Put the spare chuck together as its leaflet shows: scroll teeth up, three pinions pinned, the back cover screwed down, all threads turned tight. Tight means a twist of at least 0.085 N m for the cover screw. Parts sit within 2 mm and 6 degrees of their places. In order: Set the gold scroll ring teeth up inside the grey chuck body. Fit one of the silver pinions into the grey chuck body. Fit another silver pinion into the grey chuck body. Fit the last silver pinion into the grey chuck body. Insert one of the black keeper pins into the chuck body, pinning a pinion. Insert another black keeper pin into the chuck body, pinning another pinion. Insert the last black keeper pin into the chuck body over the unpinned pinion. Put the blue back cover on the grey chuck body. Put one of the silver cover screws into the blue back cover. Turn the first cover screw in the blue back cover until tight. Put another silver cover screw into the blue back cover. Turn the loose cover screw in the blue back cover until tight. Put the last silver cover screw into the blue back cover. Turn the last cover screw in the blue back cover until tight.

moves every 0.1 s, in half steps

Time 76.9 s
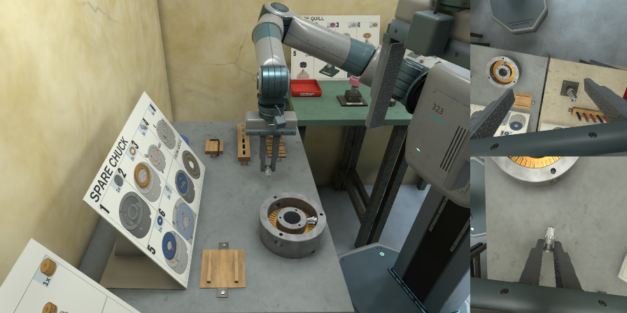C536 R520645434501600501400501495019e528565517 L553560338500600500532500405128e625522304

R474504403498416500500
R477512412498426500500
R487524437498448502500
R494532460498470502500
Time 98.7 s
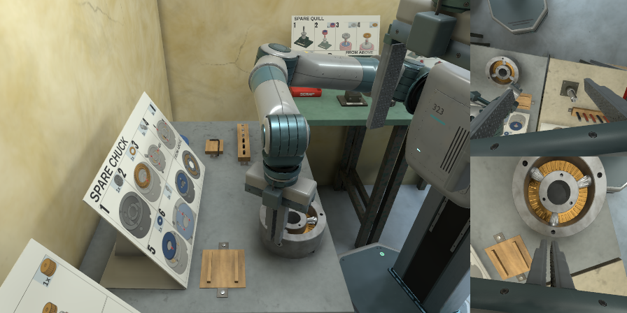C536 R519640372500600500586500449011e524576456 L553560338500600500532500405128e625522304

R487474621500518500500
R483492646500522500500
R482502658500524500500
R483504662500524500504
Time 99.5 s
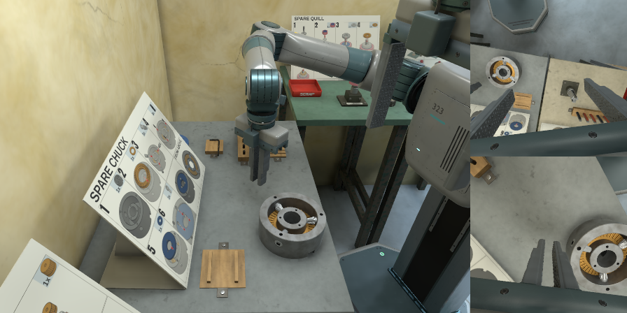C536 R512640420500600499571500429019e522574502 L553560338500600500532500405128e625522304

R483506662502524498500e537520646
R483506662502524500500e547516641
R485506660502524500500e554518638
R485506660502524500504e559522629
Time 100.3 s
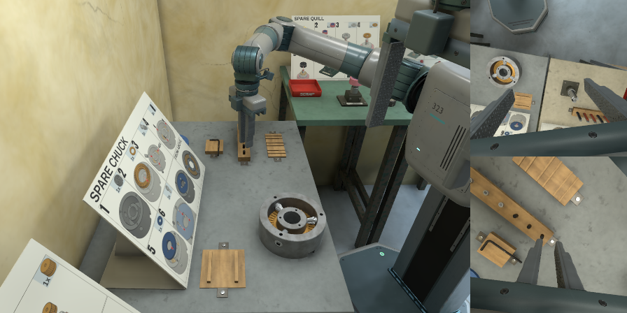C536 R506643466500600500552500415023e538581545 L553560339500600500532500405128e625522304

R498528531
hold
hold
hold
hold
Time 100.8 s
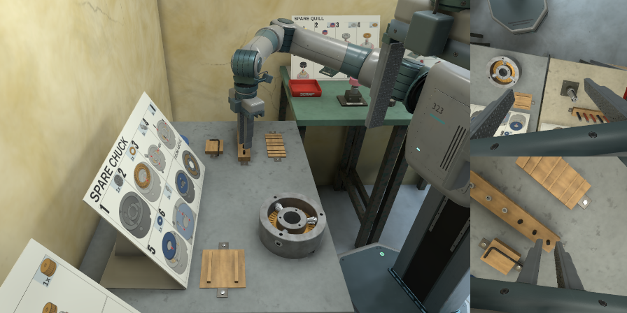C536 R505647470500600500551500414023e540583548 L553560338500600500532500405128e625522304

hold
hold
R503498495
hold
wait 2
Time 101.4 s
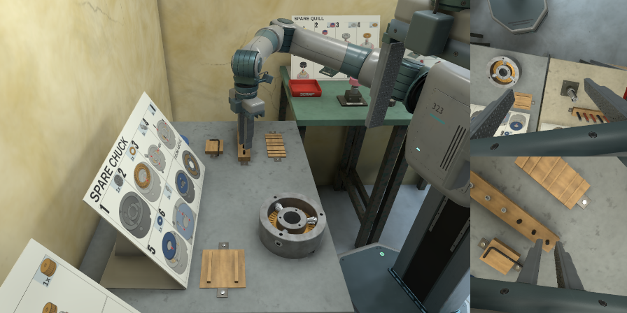C536 R505647469500600500551500414023e540583547 L553560338500600500532500405128e625522304

hold
R498512500
R496524501
R496536501
R498538500
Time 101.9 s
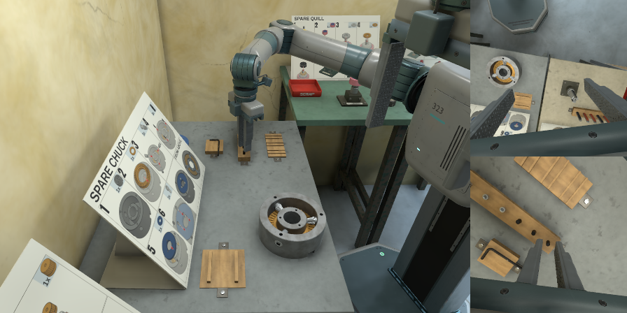C536 R505650469500600500551500414023e540585547 L553560338500600500532500405128e625522304

R500528500
hold
hold
hold
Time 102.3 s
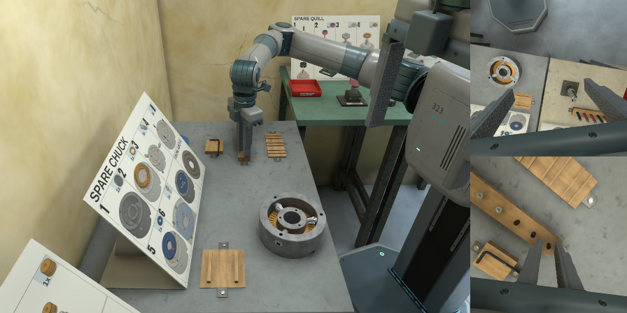C536 R505654470500600500551500414023e539586547 L553560338500600500532500405128e625522304

R502498500500500500478
hold
hold
hold
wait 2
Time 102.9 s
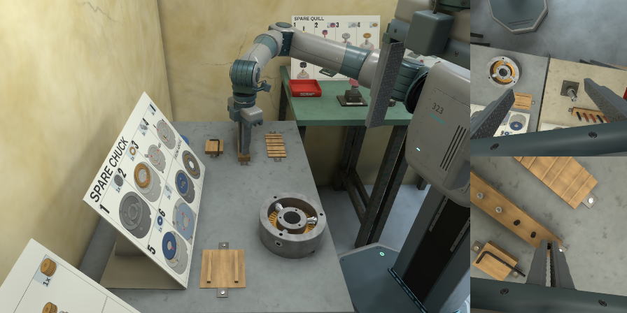C536 R504654470500600500551499414007e539586547 L553560338500600500532500405128e625522304

R502480498
R501460496
R504428485e493464483
R509408466
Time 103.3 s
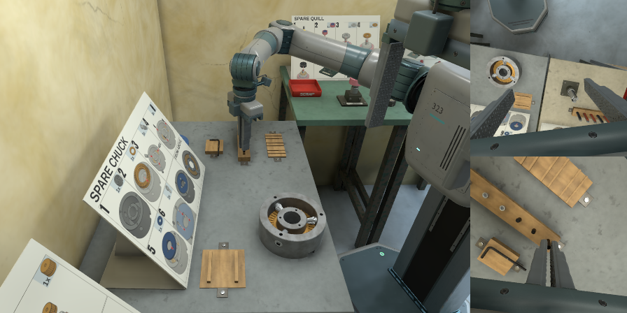C536 R504648468500600499551499414007e539584547 L553560338500600500532500405128e625522304

R516414427
R524436389
R528462359502500500500e439460384
R530478344e437468370
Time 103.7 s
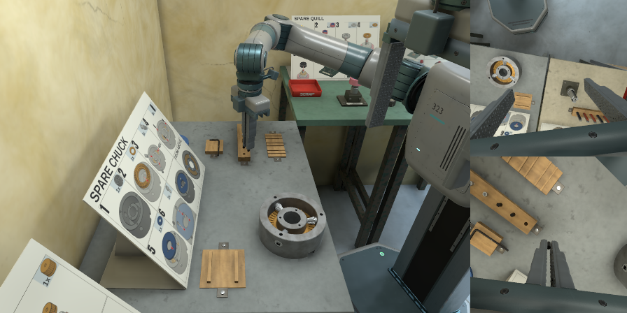C536 R508638451500600500551500414007e533577535 L553560338500600500532500405128e625522304

R531486338e442470361
R533490338e449474356
R533490338
R533490338
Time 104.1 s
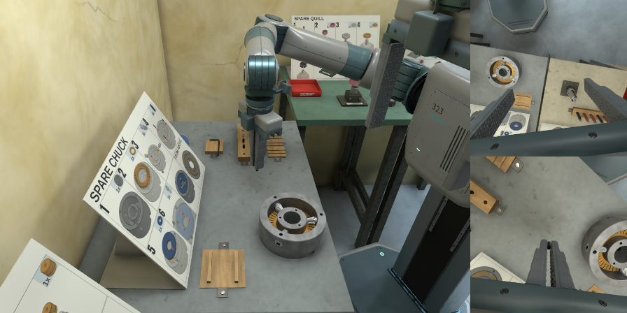C536 R513636426500600501550501414007e525572512 L553560338500600500532500405128e625522304

R533490338
R533490338e482486345
R533490338e492486344
R531490340e500490346
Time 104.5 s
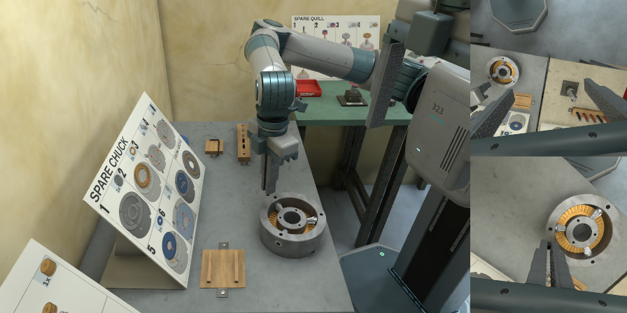C536 R518635399501600501550501414007e522569487 L553560338500600500532500405128e625522304

R531490348e509494349
R528494361e515498363
R521506396
R514518431
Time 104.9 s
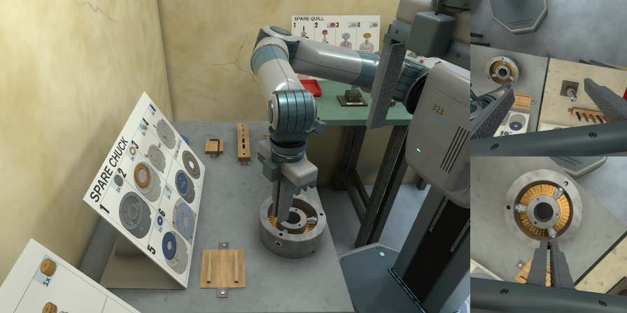C536 R522635378500600501551501414007e524568464 L553560338500600500532500405128e625522304

R507520467
hold
hold
hold
hold
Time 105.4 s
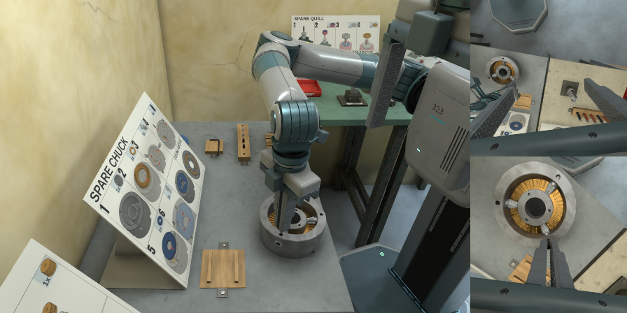C536 R523637375500600500550500414007e524569460 L553560338500600500532500405128e625522304

hold
hold
R501498506
hold
hold
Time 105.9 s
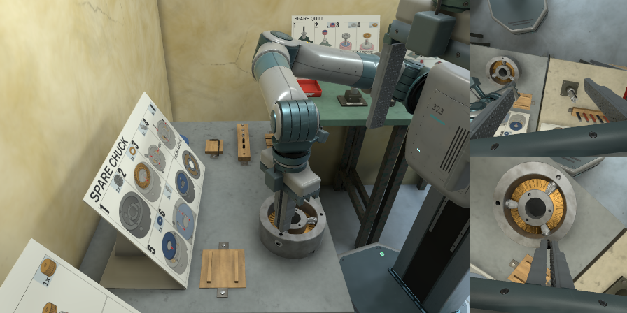C536 R523637375500600500551500414007e524570460 L553560338500600500532500405128e625522304

hold
R501498504
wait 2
R500500502
R502504502
R502510502
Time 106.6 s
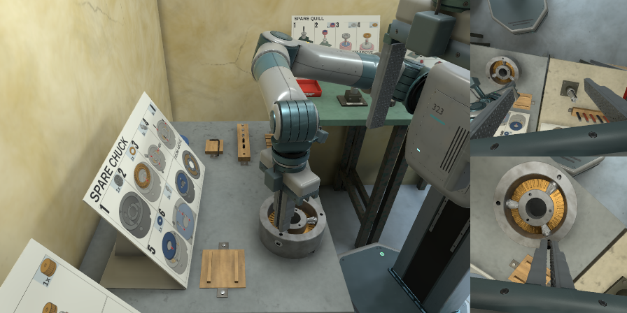C536 R523637376500600500550500414007e524570461 L553560338500600500532500405128e625522304

R502512502
R500514502
R501512504
R503514504
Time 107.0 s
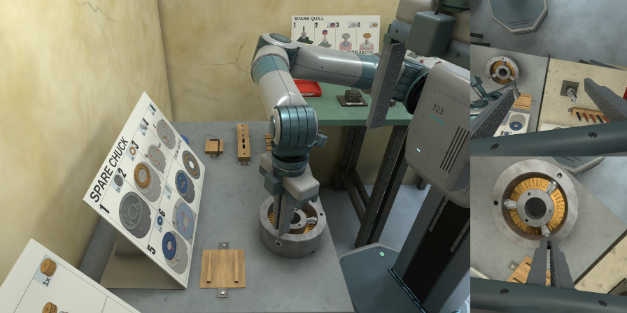C536 R523640376500600500551500414007e524571460 L553560338500600500532500405128e625522304

R503514504
R503516504
R500514502
R500514502
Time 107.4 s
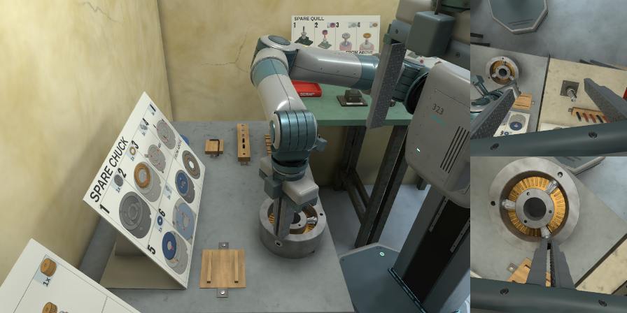C536 R523642376500600500551500414007e523572461 L553560338500600500532500405128e625522304

hold
R503506504498500500513
hold
hold
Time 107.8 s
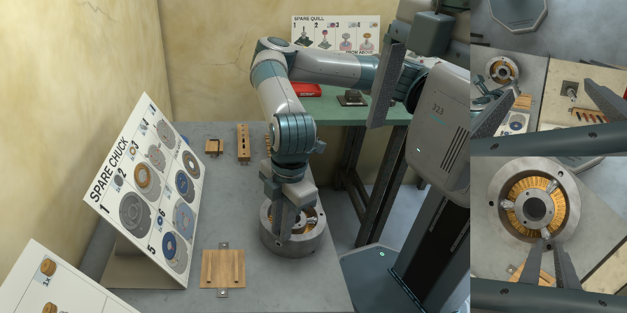C536 R523644376500600500551500414020e523573461 L553560338500600500532500405128e625522304

R500498502
hold
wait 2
R501480508
R501466518
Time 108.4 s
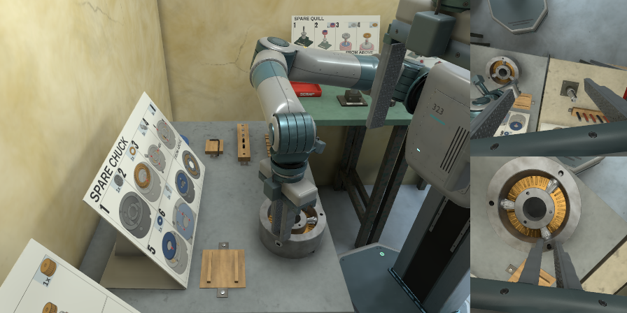C536 R523643376500600500551499414020e523573461 L553560338500600500532500405128e625522304

R493462551
R489470591
R482484628
R479494651e492500641
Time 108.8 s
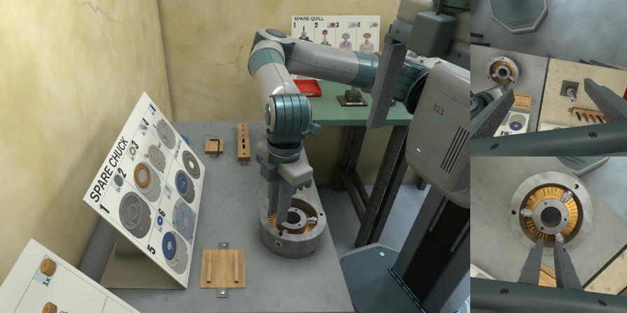C536 R521639384500600499550500414020e522571473 L553560338500600500532500405128e625522304

R477502661502500500500e499502650
R477504663
R479506663
R479506663
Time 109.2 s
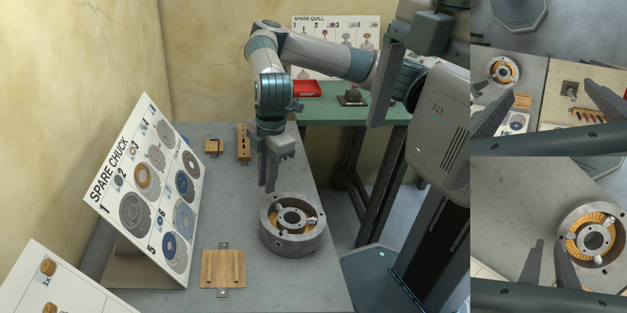C536 R516639412500600500551500414020e522572497 L553560338500600500532500405128e625522304

R477506665e532522651
R477506665502500500503e541520648
R477504665e549522642
R479506663e556524637
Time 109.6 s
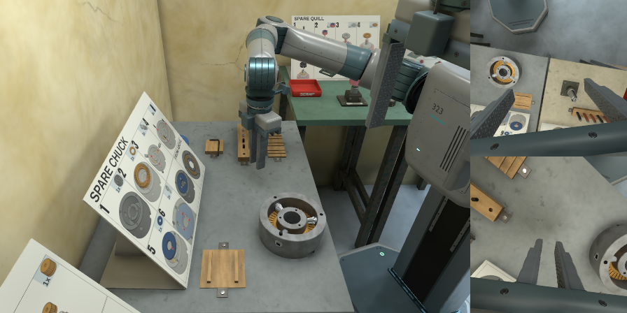C536 R512640438500600500551500414023e527575522 L553560338500600500532500405128e625522304

R477506663e564526634
R479506661e569526625
R478508655
R482514640
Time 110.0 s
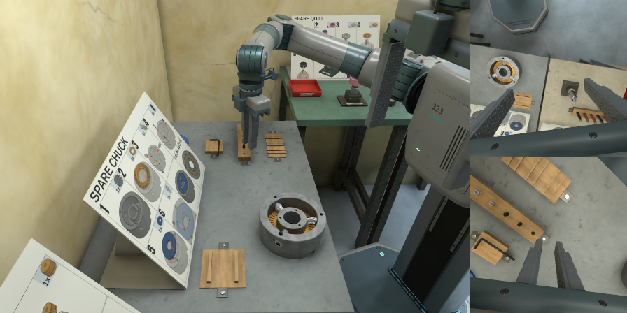C536 R508642464500600500551500414023e538579544 L553560338500600500532500405128e625522304

R487526605
R493534566
R496528531
hold
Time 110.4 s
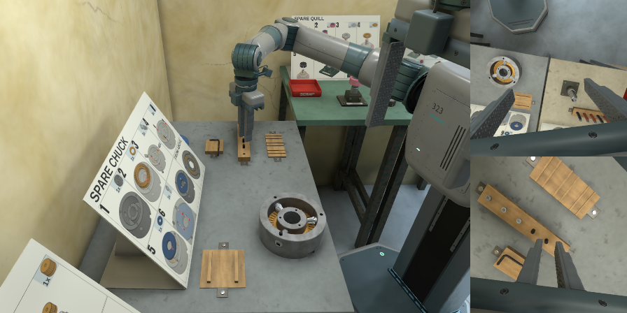C536 R506646478500600500551500414023e545584553 L553560339500600500532500405128e625522304

hold
hold
R504498499
hold
R502504500
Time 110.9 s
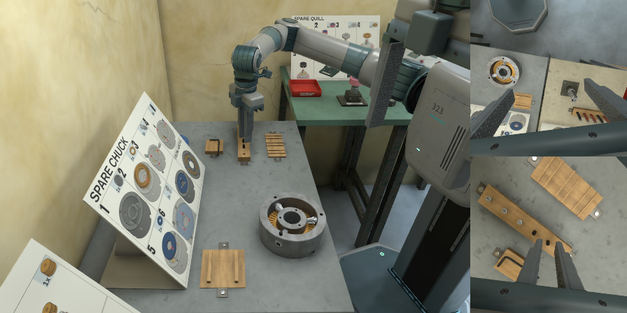C536 R505647478500600500551500414023e545584554 L553560338500600500532500405128e625522304

R498518498
R496530499
R496540499
R500534498498500500500
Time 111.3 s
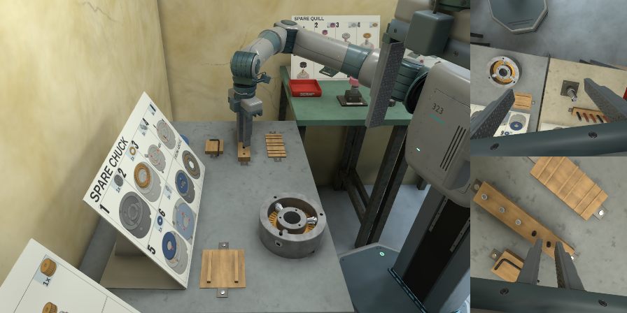C536 R505652478500600500551500414023e544586553 L553560338500600500532500405128e625522304

R502522500
hold
hold
hold
R502498498500500500477
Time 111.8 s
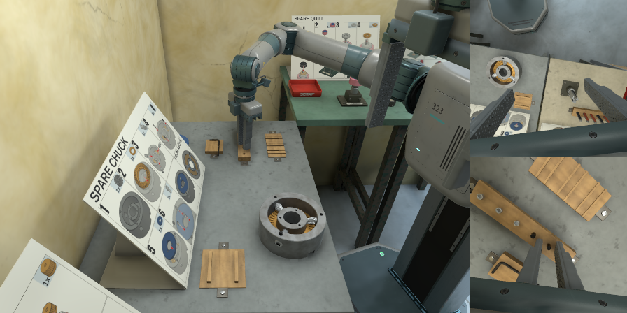C536 R505654478500600500551500414023e545587554 L553560338500600500532500405128e625522304

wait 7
R504496497
hold
hold
hold
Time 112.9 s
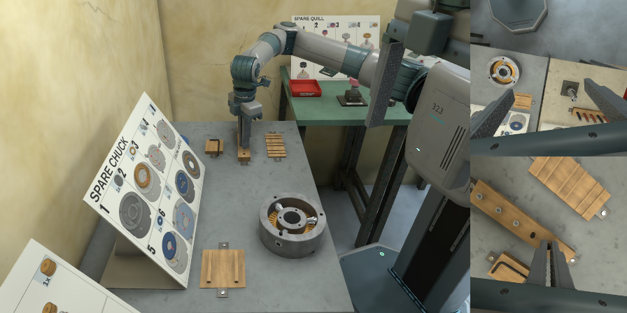C536 R505654478500600500550500414007e544587554 L553560338500600500532500405128e625522304

R503478495
R503456493e497476492
R507422479
R512404458
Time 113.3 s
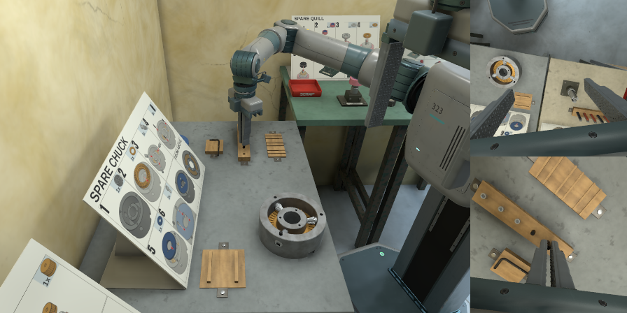C536 R505649477500600499551499414007e544585553 L553560339500600500532500405128e625522304

R523412418
R531438378
R537464349e429458383
R541478334e429458371
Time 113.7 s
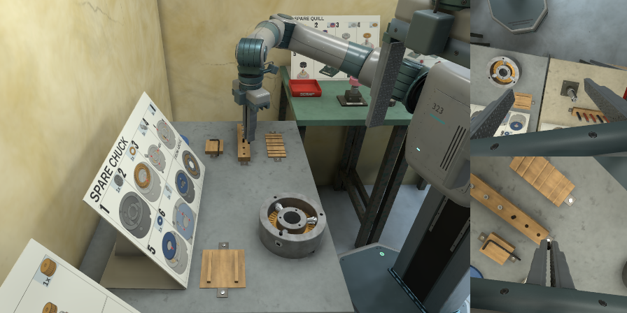C536 R509638461500600500551500414007e537578541 L553560338500600500532500405128e625522304

R542484332500500500500e434462362
R544486332e441464355
R544486332
R542486332
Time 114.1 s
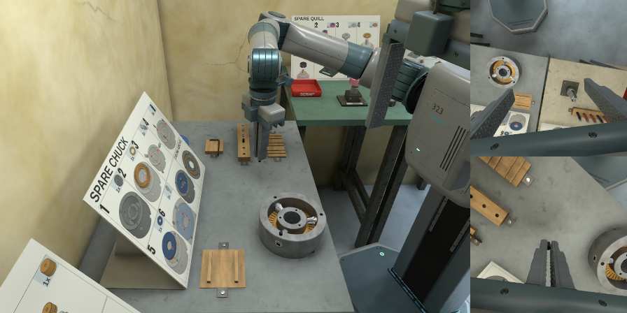C536 R516635434500600501550500414007e527571518 L553560338500600500532500405128e625522304

R541488338
R539492351e475482356
R532504386
R521516424
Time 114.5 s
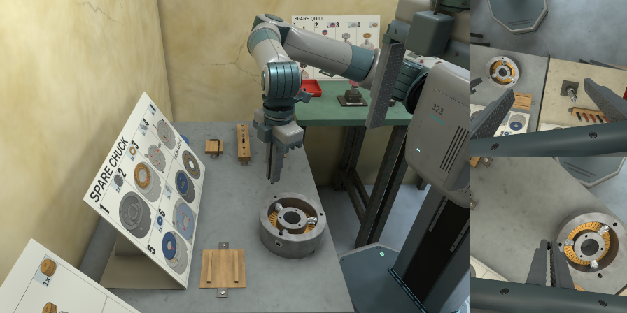C536 R522634410500600501550501414007e523568495 L553560338500600500532500405128e625522304

R511518462
hold
R502504498
hold
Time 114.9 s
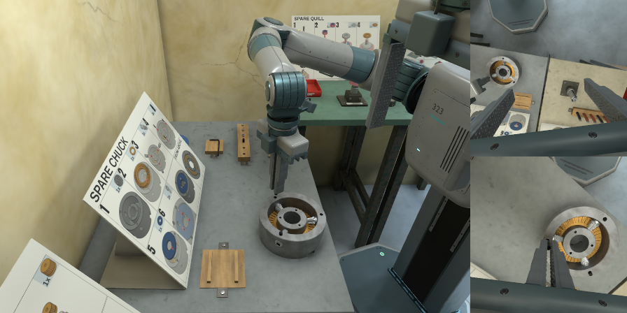C536 R523637405500600500550500414007e522569490 L553560338500600500532500405128e625522304

hold
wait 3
R501498504
hold
hold
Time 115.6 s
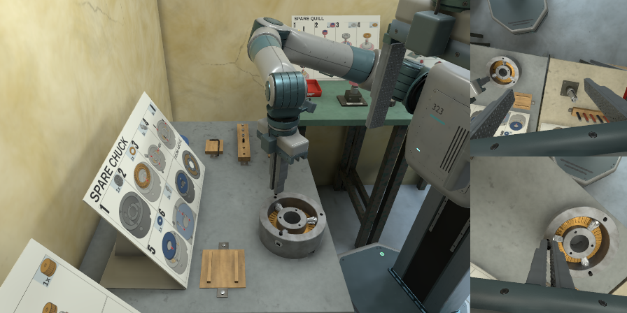C536 R523637405500600500551500414007e522569490 L553560338500600500532500405128e625522304

hold
hold
R502502502
R503506504
R503510504
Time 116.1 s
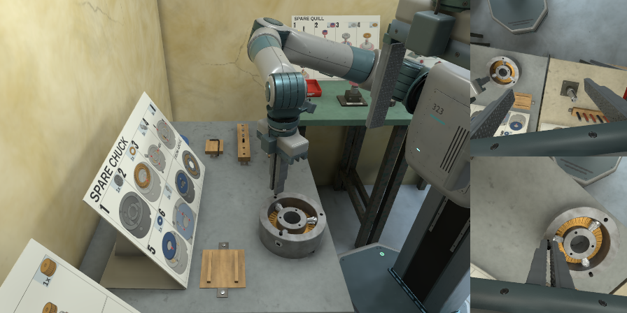C536 R523637406500600500551500414007e522569490 L553560338500600500532500405128e625522304

R501512504
R501514504
R501514504
R503514504
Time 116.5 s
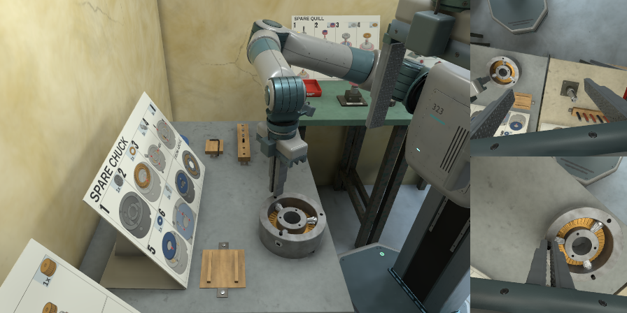C536 R523640406500600500551500414007e521570491 L553560338500600500532500405128e625522304

R502514502
R502514502
R502516502
R502514502
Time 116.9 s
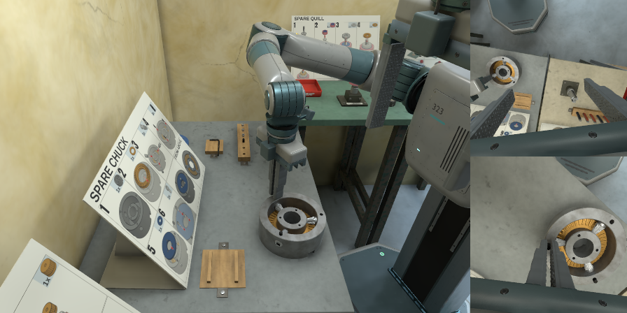C536 R523642406500600500550500414007e521572491 L553560338500600500532500405128e625522304

R502512502
hold
R502504502500500500513
hold
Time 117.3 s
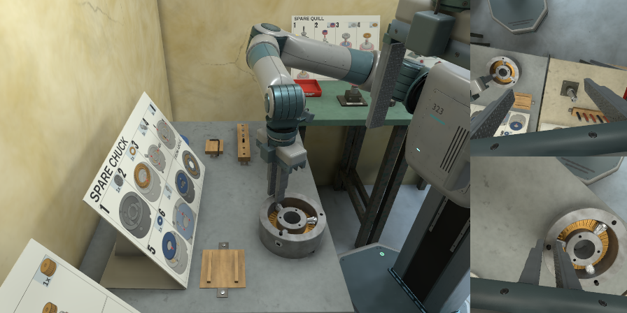C536 R523644406500600500551500414020e521573491 L553560338500600500532500405128e625522304

hold
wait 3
R501484506
R498470514
R492464544500504500500
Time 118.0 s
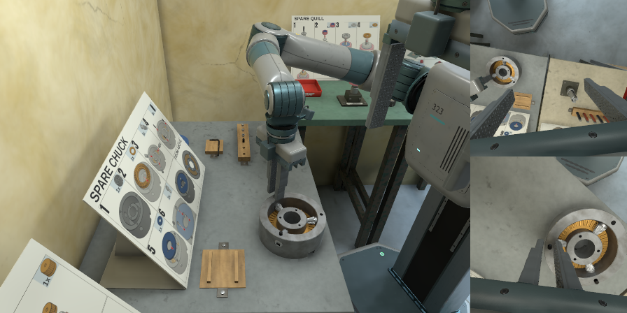C536 R523641407500600500550500414020e521572492 L553560338500600500532500405128e625522304

R487468575500508500500
R480482610500510500500e519496606
R475494633500512500500
R473504647500514500500
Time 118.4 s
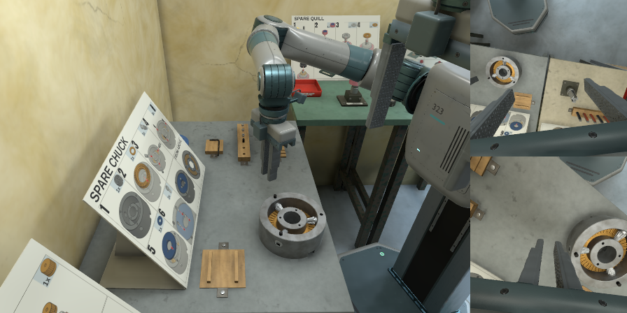C536 R519639424500600500546500411020e523571506 L553560338500600500532500405128e625522304

R473506651500514500503
R471506652500514500500e548522635
R471506650500514500500
R471506650502514500500
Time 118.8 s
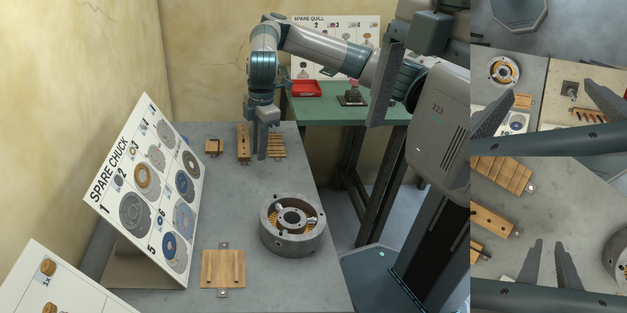C536 R514640448500600499538499408023e530575529 L553560338500600500532500405128e625522304

R473508651502514500500
R473508651502514500500
R473508649502514500500e572528605
R474512641502512500500e567526589
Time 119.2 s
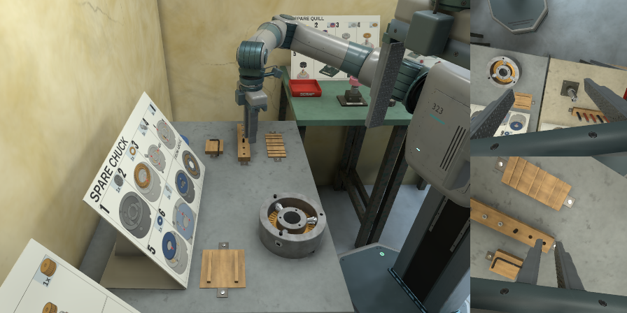C536 R508642472500600499531499405023e541580548 L553560338500600500532500405128e625522304

R476516627502512500500e561522574
R485526591e544524552
R492532556502506502500
R497528525
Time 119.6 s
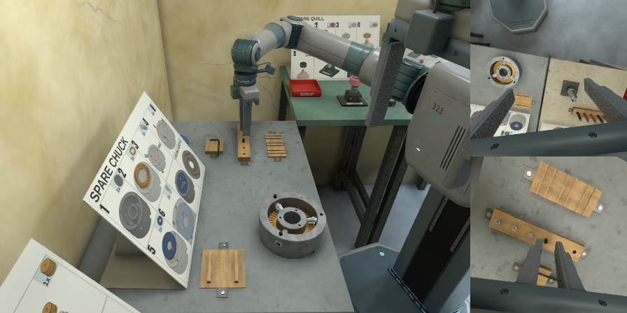C536 R505646487500600500527499404023e550584559 L553560339500600500532500405128e625522304

hold
R502504502500500500500
R502498500
hold
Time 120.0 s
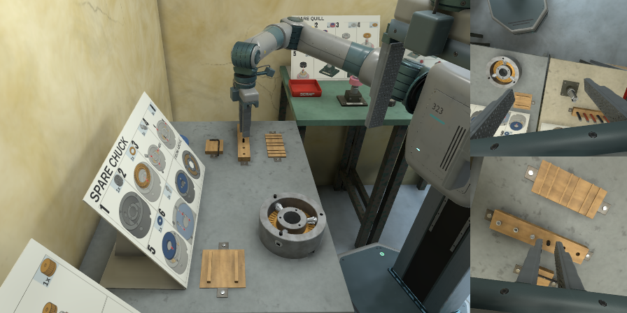C536 R505648487500600500527500404023e550585559 L553560338500600500532500405128e625522304

hold
R498510498
R495522497
R495534497
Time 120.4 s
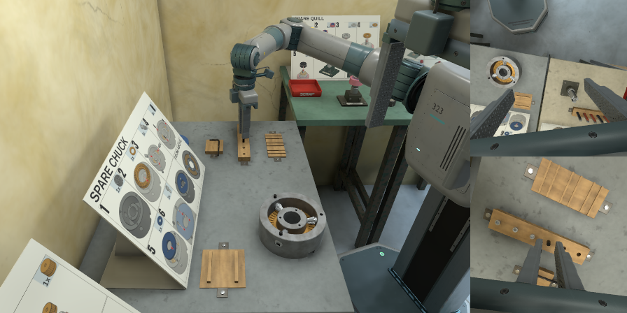C536 R505650487500600500527500404023e550585559 L553560338500600500532500405128e625522304

R498536498
R502526500
hold
R504504499
